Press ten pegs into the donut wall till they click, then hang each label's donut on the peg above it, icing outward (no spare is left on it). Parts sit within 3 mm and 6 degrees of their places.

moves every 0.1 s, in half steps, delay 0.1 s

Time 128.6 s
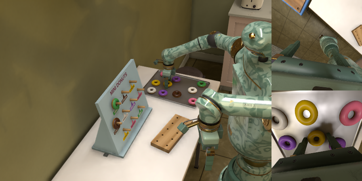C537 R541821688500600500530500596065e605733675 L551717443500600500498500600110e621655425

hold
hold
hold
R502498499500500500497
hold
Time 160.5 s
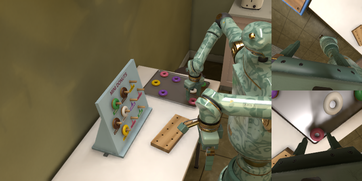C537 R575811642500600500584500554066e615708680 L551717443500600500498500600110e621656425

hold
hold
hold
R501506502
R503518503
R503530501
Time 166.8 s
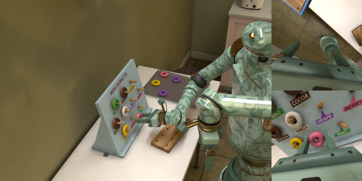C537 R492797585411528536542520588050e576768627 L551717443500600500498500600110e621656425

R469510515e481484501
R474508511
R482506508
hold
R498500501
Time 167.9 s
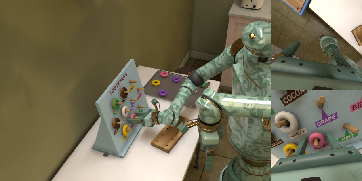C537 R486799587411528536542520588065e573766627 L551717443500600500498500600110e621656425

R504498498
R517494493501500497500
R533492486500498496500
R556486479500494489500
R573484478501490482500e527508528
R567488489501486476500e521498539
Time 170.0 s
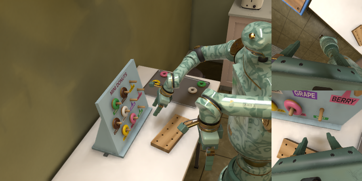C537 R518800602462592503496496600065e582744660 L551717443500600500498500600110e621656425

R521502530500482468500
R521502530500484470500
R521500530502484469500
R521500530502484469500
R516500522501488476500
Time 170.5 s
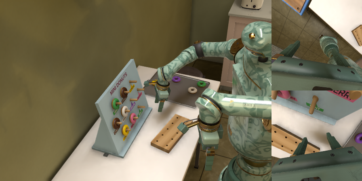C537 R523800611490600500478498598065e581739661 L551717443500600500498500600110e621656425

R512500514500492485500
R507498506500496494500
hold
hold
hold
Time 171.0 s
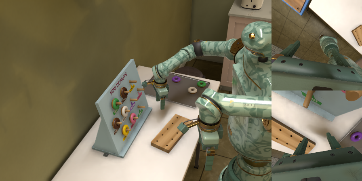C537 R525800614500600500473500596065e580739661 L551717443500600500498500600110e621656425

B499498500
B496492499
B492483497
B488473495
B485466494
B483462494
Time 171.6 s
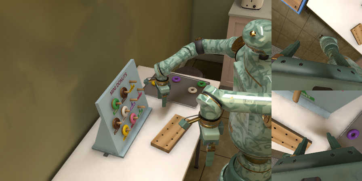C537 R530800623500600500474500597065e586739673 L554717453500600500499500600110e624656436

B482460494
B482458493
B482460493
B483464494
B486469495
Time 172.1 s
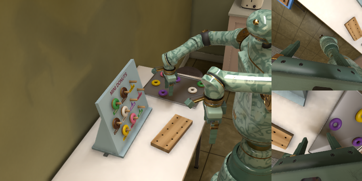C537 R542800648500600500477500597065e599739696 L562716477500600499502501600110e631656458

B490476496
B494486497
B497494499
hold
hold
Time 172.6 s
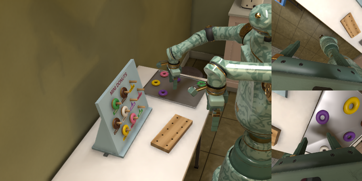C537 R547800658500600500478500597065e603739703 L565717487500600500503500600110e634656465

hold
hold
hold
hold
R487506505
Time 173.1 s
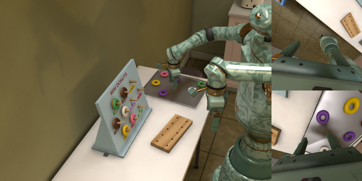C537 R547800658500600500478500597065e603739703 L565717487500600500503500600110e633656465

R469514515
R451528523
R440540527
R453542522
R473532513
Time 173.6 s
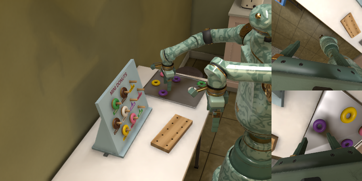C537 R536807663501600500478500597065e598743697 L565717487500600500503500600110e634656465

R489518505
hold
R500500500
hold
hold
R500508500
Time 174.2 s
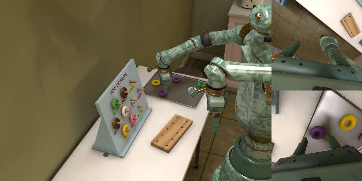C537 R533811664500600500478500597065e597744696 L565717487500600500503500600110e634656465

R499518503
R499530503
R499538503
R499534503
R500524500
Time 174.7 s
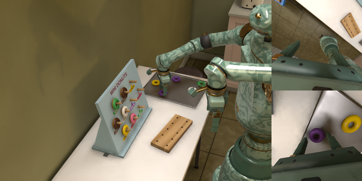C537 R533818664500600500478500597065e597747693 L565717487500600500503500600110e634656465

R502512499
hold
hold
R500498500500502500490
hold
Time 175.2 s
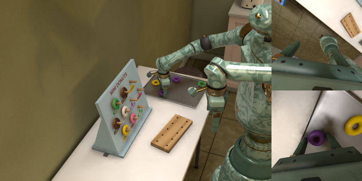C537 R533820664500600500478500598060e597748693 L565717487500600500503500600110e634656465

hold
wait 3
R500500500500500500497
hold
hold
hold
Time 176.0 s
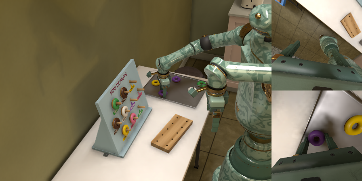C537 R533820664500600500478500598052e597748693 L565717487500600500503500600110e634656465

hold
hold
R500500500500500500497
hold
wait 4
R500482500502500504500
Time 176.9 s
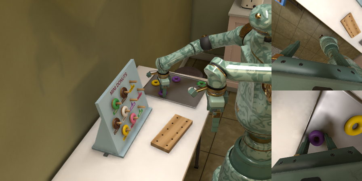C537 R533821664500600500478500598050e597748693 L565717487500600500503500600110e634656465

R498464496501502508500
R490448480501508519500
R483442459503510527500
R478446446502512532500
R475454441502514532500
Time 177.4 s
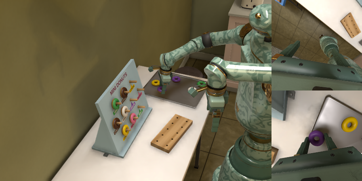C537 R529808657481598502486495599050e599745696 L565717487500600500503500600110e634656465

R474460437502514532500
R473462435503512533500
R473464435503512533500
R473466435503514533500
R472466434503514533500
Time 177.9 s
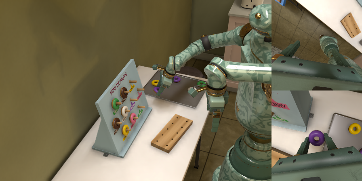C537 R522797639453588509501491600050e595749690 L565717487500600500503500600110e633656465

R474468433503512533500
R475468435503512533500
R475468435503512533500
R475468435503512533500
R475468435503514533500
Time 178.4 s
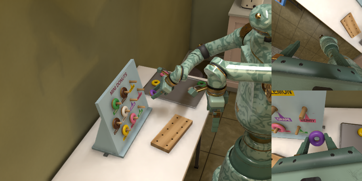C537 R514789621430569518516491598050e589756674 L565717487500600500503500600110e634656465

R472466434503514533500
R472466434503512533500e478510427
R471468436503512533500e478502427
R468468440503512533500e479500424
R466470440503512533500e481496423
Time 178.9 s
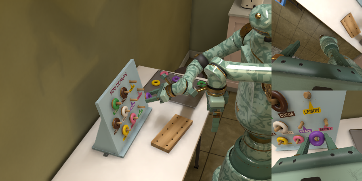C537 R506780604415544529531496595050e583759654 L565717487500600500503500600110e633656465

R463474448502512532500e484490424
R464482465501508523500e485484443
R470492484502504514500
R481496497500502506500
hold
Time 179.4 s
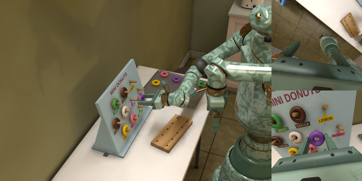C537 R498776595411527536538501592050e580756640 L565717487500600500503500600110e634656465

hold
R501500502
hold
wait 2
R493500503
R482500508
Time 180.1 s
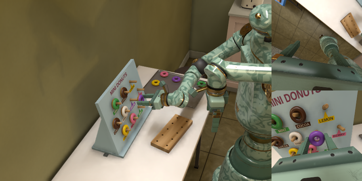C537 R497776596411528536538501593050e579756640 L565717487500600500503500600110e634656465

R472504512
R467508514
R468510516
R469508515
R476508510
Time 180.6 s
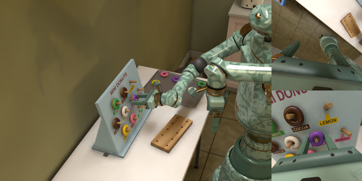C537 R489778599411527536538501593050e577752639 L565717487500600500503500600110e634656465

R483506507
R493502503
hold
hold
R500498500501500502516
hold
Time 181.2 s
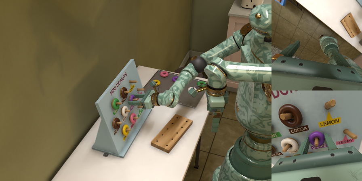C537 R486779600411527536538501593050e577751639 L565717487500600500503500600110e634656465

R500500500500500500500
hold
R504498500
R518494492498500496500e499500509
R537492489497500493500
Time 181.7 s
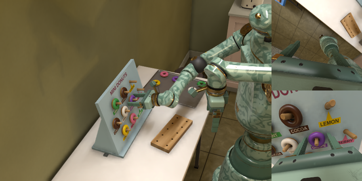C537 R488779599411528536538501593066e576751639 L565717487500600500503500600110e634656465

R560494494494500485500
R578498511490500476500
R570508544487500469500e528530562
R551522576488500466500e526520578
R537530595487500464500e527512586
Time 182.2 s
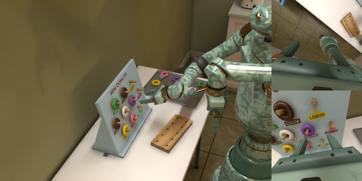C537 R504780607420551532537501593066e583758653 L565717487500600500503500600110e634656465

R530534602485502463500e528504588
R525534607485502465500e527494586
R523534607485500465500e528488584
R522534606485500465500e530482578
R520532606485500465500e527478571
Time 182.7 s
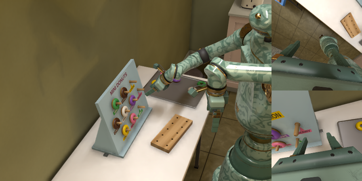C537 R511790635441578523537501593066e591757677 L565717487500600500503500600110e634656465

R522532604486500467500e527476565
R523534603486502467500
R524532605486502467500
R522532604486500467500
R522532604486500467500
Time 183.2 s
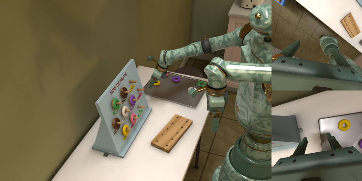C537 R517799664469594512538501593066e598751691 L565717487500600500503500600110e634656465

R523534601486500467500
R524536598486500467500
R521536593489500468500
R516532569493500477500
R511526541495500487500
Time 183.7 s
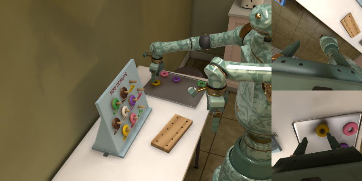C537 R522809689497600501538500593066e595747692 L565717487500600500503500600110e634656465

R506514519498500494500
hold
hold
hold
R500510500
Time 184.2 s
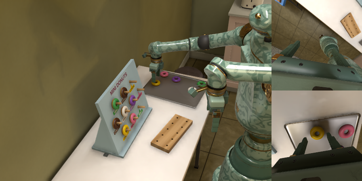C537 R523811691500600500538500593066e595747691 L565717487500600500503500600110e634656465

R501520502
R501532502
R499538503
R500534500
R500522500
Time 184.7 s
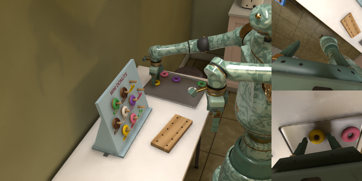C537 R523819691500600500538500593066e593749688 L565717487500600500503500600110e634656465

R500510500
hold
hold
R500500500502500499490
hold
R502498499
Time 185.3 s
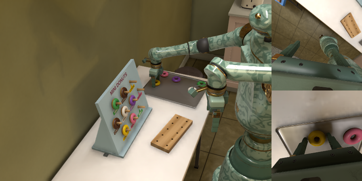C537 R522821691500600501538499593056e593750687 L565717487500600500503500600110e634656465

hold
hold
hold
R500500500500500500497
hold
hold
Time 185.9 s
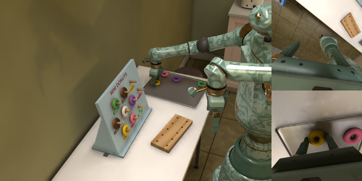C537 R523821691500600501538499593054e593750687 L565717487500600500503500600110e634656465

hold
hold
hold
R500498500498500501497
hold
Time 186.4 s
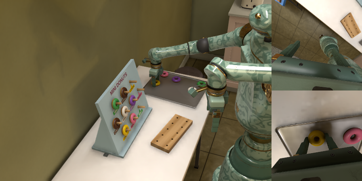C537 R522821691500600500538500593053e593750687 L565717487500600500503500600110e634656465

hold
hold
hold
hold
R500482500502500504500
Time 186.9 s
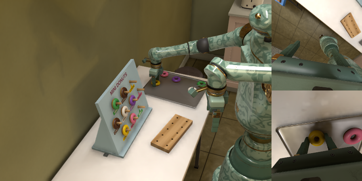C537 R522821691500600500538500593050e593750688 L565717487500600500503500600110e634656465

R498462496503500507500
R493442477509500516500
R488430451511500526500
R484428431513500531500
R483432423514500533500
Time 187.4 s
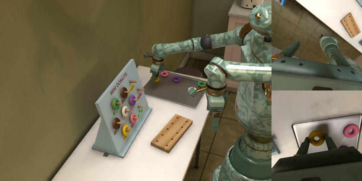C537 R520805682481598508538500593050e600748695 L565717487500600500503500600110e633656465

R481438417514500533500
R480440415514500533500
R479442413514500533500
R481444413512500534500
R481444413512500534500
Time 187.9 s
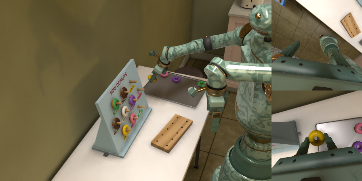C537 R515789659452585520538500592050e598751692 L565717487500600500503500600110e633656465

R481444413514500533500
R480442411514500533500
R480444411514498533500
R480444411516498534500e465510437
R478444412515500535500e463506433
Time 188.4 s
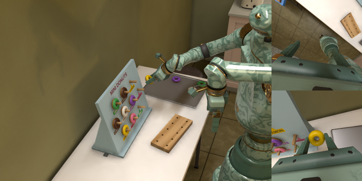C537 R509773635428563529538500593050e589755676 L565717487500600500503500600110e633655465

R476444412514500533500e464502428
R475444413514500533500e466498428
R472446416515500535500e466490430
R468450424514500533500e467482436
R468464448510498524500
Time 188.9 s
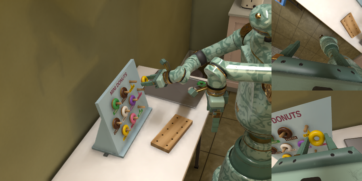C537 R502759612413533536538501592050e580754657 L565717487500600500503500600110e633656465

R471482473505498513500
R482494494502500506500
hold
R501500502
hold
hold
